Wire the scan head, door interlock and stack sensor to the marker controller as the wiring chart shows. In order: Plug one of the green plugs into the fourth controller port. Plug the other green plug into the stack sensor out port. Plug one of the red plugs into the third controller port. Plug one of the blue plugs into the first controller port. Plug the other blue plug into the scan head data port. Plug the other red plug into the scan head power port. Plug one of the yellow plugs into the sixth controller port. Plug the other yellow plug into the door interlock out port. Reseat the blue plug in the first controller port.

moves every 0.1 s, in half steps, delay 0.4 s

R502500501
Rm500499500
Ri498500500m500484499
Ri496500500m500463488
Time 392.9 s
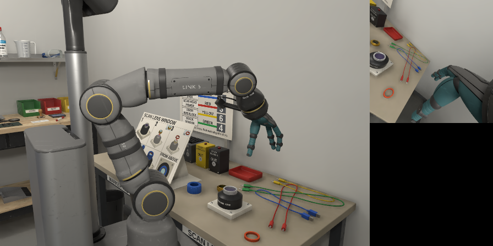C511 R549554433500600500583500556081t513490603i518589604m503589605e452519411

Ri496500500m501452468
Ri497500500m502462463
Rm502482471
hold
Rm500498494
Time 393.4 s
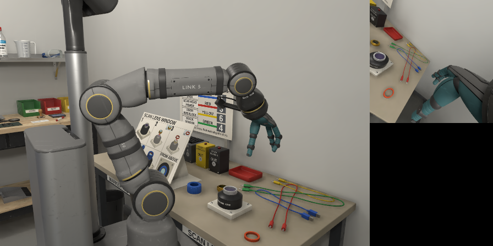C511 R549554433500600500583500556075t513490603i515589604m503564600e452519411

Rm500500496
R503494499
R503480499e500482500
R503462499e500464500
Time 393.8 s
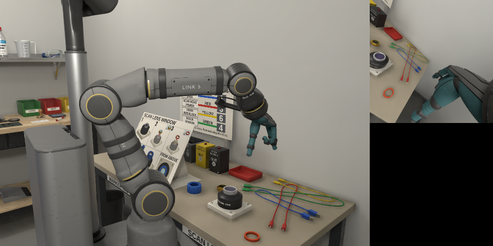C511 R549554433500600500583500556061t513489603i513589604m505537567e452519411

R502444501e502448501
R502436501e502442501
R502434501e502442501
R502440501e502442501
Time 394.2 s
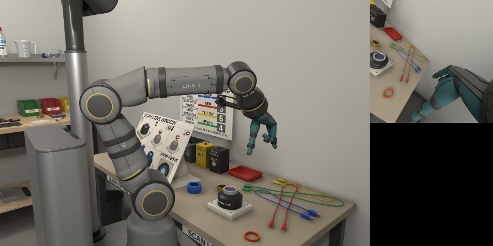C511 R549553433500600500583500556061t513489603i513589604m505537563e452519411

R502452501e500444500
R502470501e498456499
hold
hold
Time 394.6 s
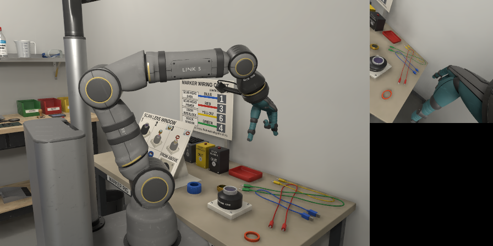C511 R549544433500600500583500556061t513489603i513589604m505537563e452511411

hold
hold
hold
B502506501
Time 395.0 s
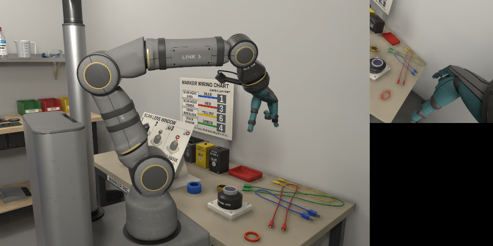C511 R549538433500600500583500556061t513489603i513589604m505537563e452503411

B506516503
B510527506
B514538508
B517548510
B520555512
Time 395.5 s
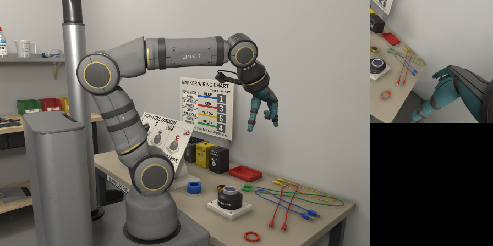C511 R548538434500600500583500556061t513489603i513589604m505537563e451503411

B522561513
B523564514
B524566514
B523565514
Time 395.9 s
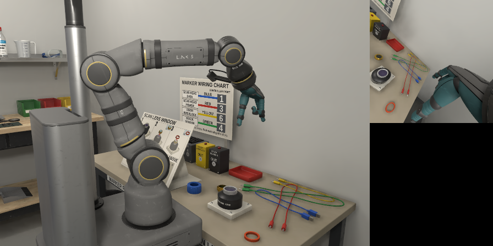C511 R544538453500600500582500558061t513489603i513589604m505537563e448503426

B522561513
R503500499 B520555511
B518548510
B514540508
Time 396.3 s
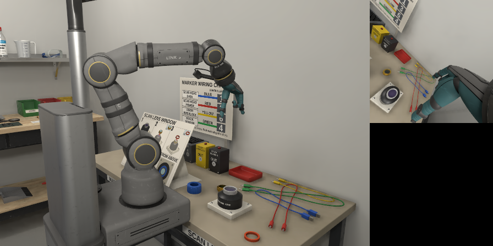C511 R535538484500600500579500561061t513489603i513589604m505537563e440503452

B511529506
B506517504
hold
hold
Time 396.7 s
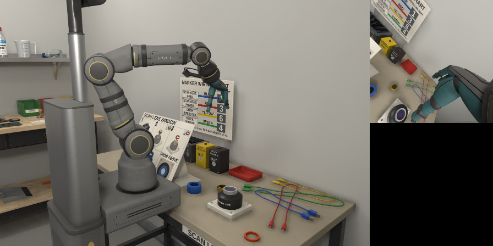C511 R527538509500600500577500563061t513489603i513589604m505537563e433503475

hold
hold
R519514512499496502500t500502500i500499500
R539530521498492504500t500507501i499493501
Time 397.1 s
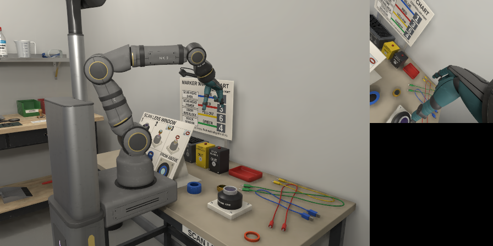C511 R524538516500600500577500564061t513489603i513589604m505537563e430503483

R562560533498486506500t500510499i499489496
R578588540497482507500t500512494i500485489
R587616546497478507500t500514487i500487487
R591634546496476505500t500511488i501490490
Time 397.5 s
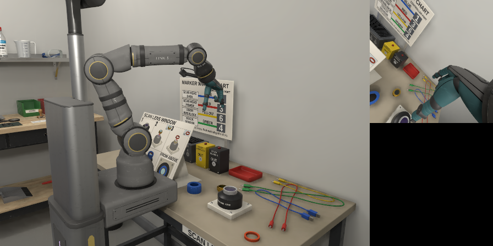C511 R525539516500600500576500565060t513491603i513588604m505537563e431503483

R589648545497474501500t500511491i501490496
R585654541498472499500t500509496i501490499
R579660539502470496500t501510499i501488500
R574662536502468494500t501511500i501492500
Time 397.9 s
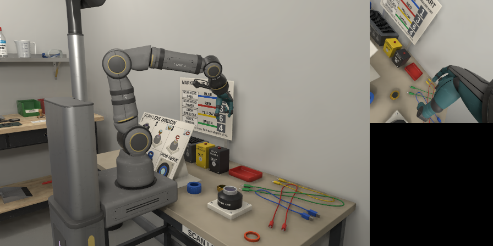C511 R535550521496600498570504571038t513504599i513571596m505537563e444499486

R574664536504468491500
R574662536505468489500i501496500
R575656539507472490500i500499500
R571648537507474490500t500498498i501493497m500500499
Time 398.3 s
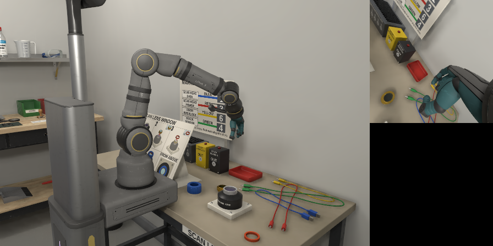C511 R549576529495600497557505582018t514517591i514558592m505537563e464498497

R562634533508480492500t500497500i500499500
R549618528508484492500t500501500
R535594520505490493500t501507498i501495498m500500499
R523570512504494495500t500501500i499501500m500500501
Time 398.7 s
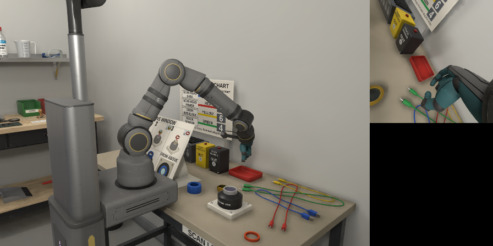C511 R560598534500600498544502590009t514524591i515554592m505537563e486507506

R513546506502496496500t500502499i500498499
R506528502t500499501i499504502m500500501
R504514502
R502506501
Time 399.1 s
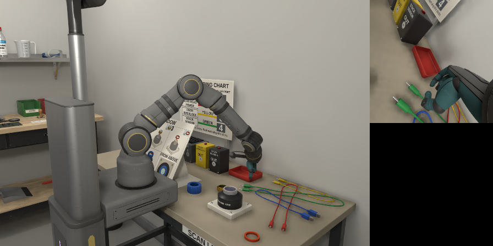C511 R569619539503600501535498594005t515526590i516550590m505537562e501520509

Ri500501500
R500500500
hold
hold
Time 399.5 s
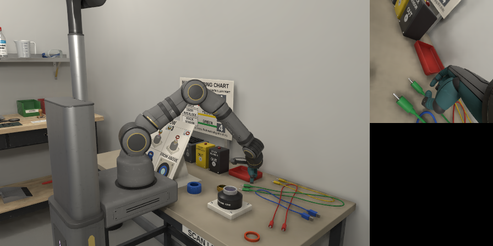C511 R570624540504600502533497594006t514526590i515552591m505537563e505524508

R500514496500502500500
R499528493501504498500
R499538493
R498536495
R499524497
hold
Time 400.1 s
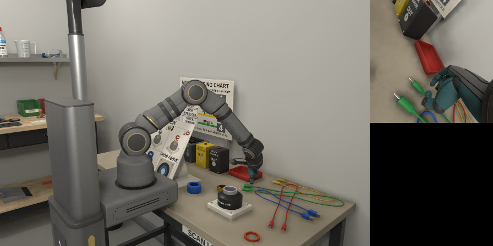C511 R570624540504600502533497594007t515526590i515553592m505537563e505525508

R500504500
hold
hold
Rt500505500i500495500
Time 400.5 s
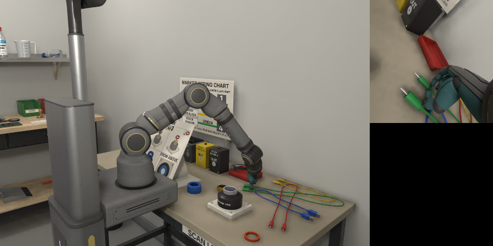C511 R570630539505600502535496594007t515526590i515553592m505537563e507527507

hold
hold
Rt500503500i501495500
Ri501495500
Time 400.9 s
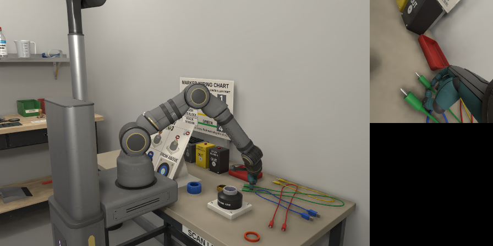C511 R570630539505600502535496594007t515526590i515553592m505537563e507527507

Rt500498500i500499500
Rt501506496i501494495m500500499
Rt502514491i503487490m500500497
Rt503519487i504483487
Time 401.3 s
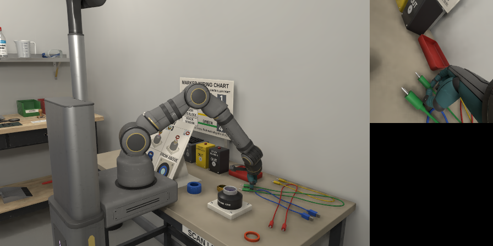C511 R570630539505600502535496594000t515530591i515548592m505537563e507527507

Rt503519488i504483488m500500497
R500494500m500500497
R500482500
R500462500i504483488m500500497
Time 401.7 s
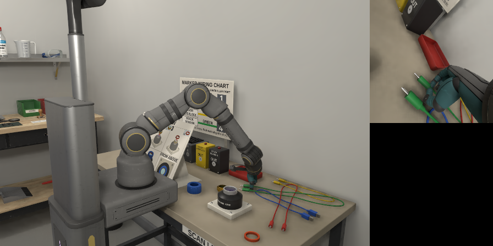C511 R570630539505600502535496594000t515531589i516546590m505537562e507527507

R500438500
R500434500
R501452498t503519488m500500498
R500476500
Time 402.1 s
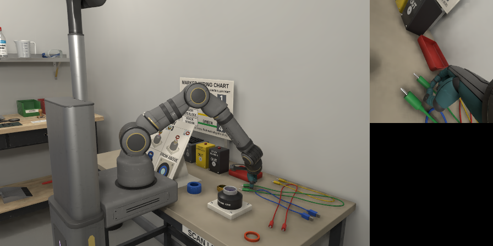C511 R570629539505600502535496594000t515532589i516545590m506537558e507527507

R500492500
Ri504482487m500501498
hold
hold
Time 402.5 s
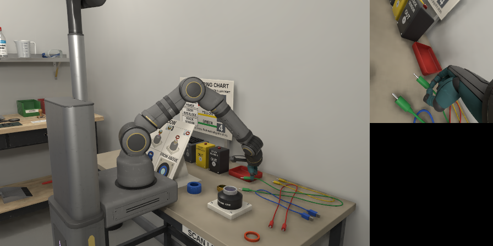C511 R570620539505600502535496594000t515532590i516545591m506537555e503522507

R494478499497506503500
R482458501491512505500
R459440500478528510500
R437434499469542517500
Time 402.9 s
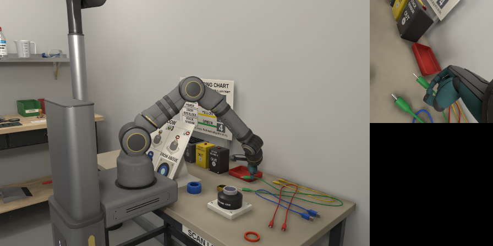C511 R569620539505600502535496594000t515532590i516545591m506538553e503522507

R421432496464558522500
R414430493466566524500
R413432489470572524500
R417434486474572526500
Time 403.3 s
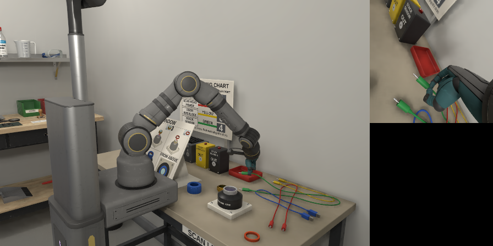C511 R566614538502600495542503591000t515532590i516545591m506538553e499517509

R424440484479568524500
R435448485482560521500
R455464487489542515500
R475480491493524510500
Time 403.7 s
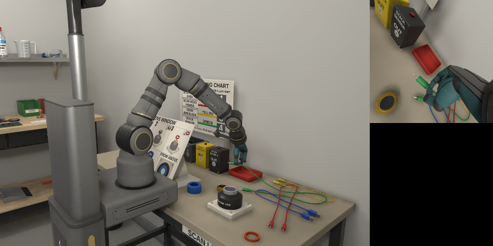C511 R552603537485597480568525569000t515532590i516545591m506538553e482508515

hold
R498498499
hold
hold
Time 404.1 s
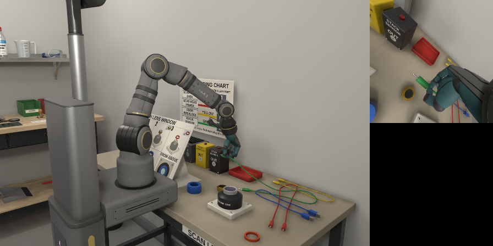C511 R542596535469593480582537544000t515532590i516545591m506538553e471503515

B500503500
B501509500
B503519500
B504530500
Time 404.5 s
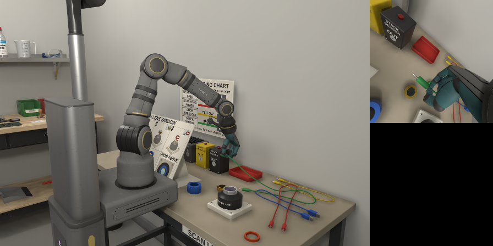C511 R541595534467592480582539541000t515532590i516545591m506538553e470503515

R500500504498500499500 B505540500
B506549500
B507556500
B508562500
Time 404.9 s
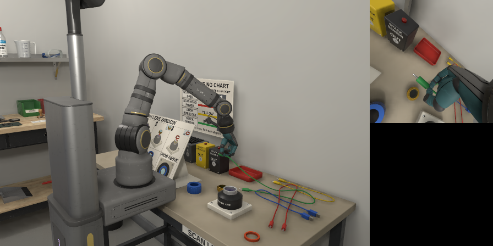C511 R539595537467592480582539541000t515532590i516545591m506538553e468503518

B509567500
B509571500
R499500502 B509572500
B509572500
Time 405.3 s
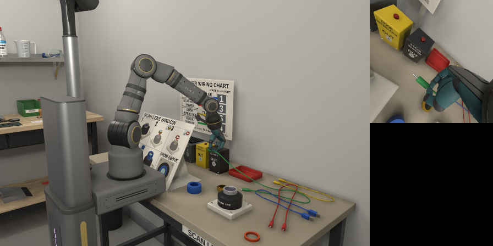C511 R527595556467592479582539541000t515532590i516545591m506538553e458503534

B509570500
B509566499
B508561499
B507555500
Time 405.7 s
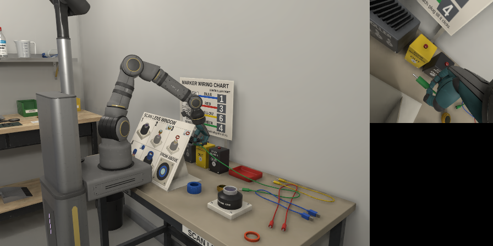C511 R511595581467592479583539541000t515532590i516545591m506538553e442503559

B506547500
B505537500
B503528500
B502517500
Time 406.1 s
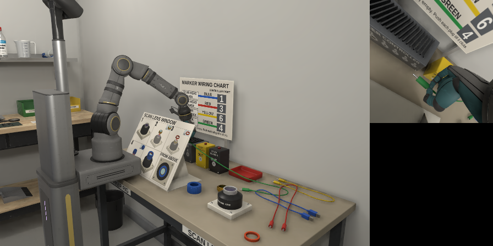C511 R497595603467592479583539541000t515532590i516545591m506538553e428503582

B501507500
hold
hold
hold
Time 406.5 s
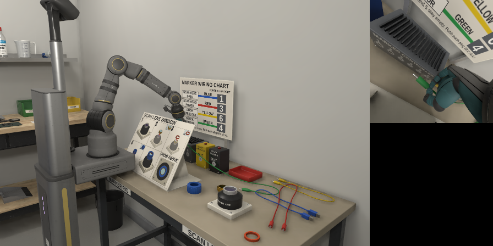C511 R490595615467592479583539541000t515532590i516545591m506538553e419503596

hold
hold
hold
R494508493497522507500
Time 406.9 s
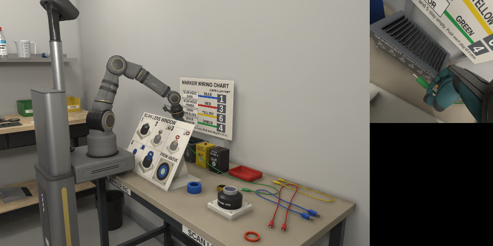C511 R489595616467592479583539541000t515532590i516545591m506538553e418503597

R485518489496546514500
R477532488495566517500
R470544494497576518500
R469558506498580514500
